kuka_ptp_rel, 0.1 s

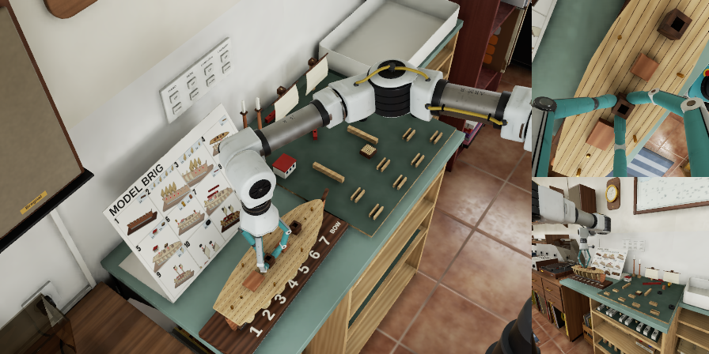R joints 84 16 -91 65 -94 87 65, 596 3 957, -5 -2 -100, -96 28 4, 17, tips 0 -12 197, 14 8 198, -15 8 198. Torso joints 439. Base. Camera 291 669 2112, 26 -59 -76, -94 -34 -6

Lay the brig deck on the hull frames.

PTP_REL {A1 -0.12, A2 -0.02, A3 -0.05, A4 -0.07, A5 -0.06, A6 -0.13, A7 -0.03}
GRIP(13.6)
